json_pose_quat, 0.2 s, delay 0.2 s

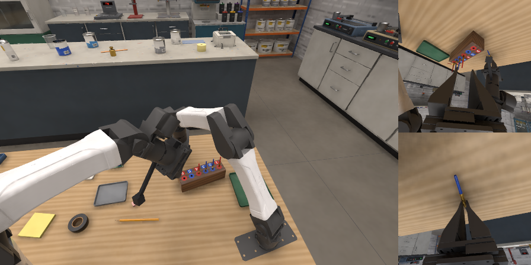R 489 -124 864, 33 -11 -94, 31 95 0, 8. L 276 -60 1025, 29 -50 -82, 87 50 0, 29. Camera -80 -26 1503, 72 -23 -66, -31 -95 0
{"right": {"position": [0.489, -0.124, 0.864], "rotation": [0.174, 0.155, 0.972, -0.027], "gripper": 0.008}, "left": {"position": [0.276, -0.060, 1.025], "rotation": [0.262, 0.477, 0.825, -0.151], "gripper": 0.029}}

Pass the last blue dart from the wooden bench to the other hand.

{"right": {"position": [0.488, -0.124, 0.866], "rotation": [0.172, 0.153, 0.973, -0.028], "gripper": 0.001}, "left": {"position": [0.275, -0.060, 1.025], "rotation": [0.261, 0.477, 0.826, -0.151]}}
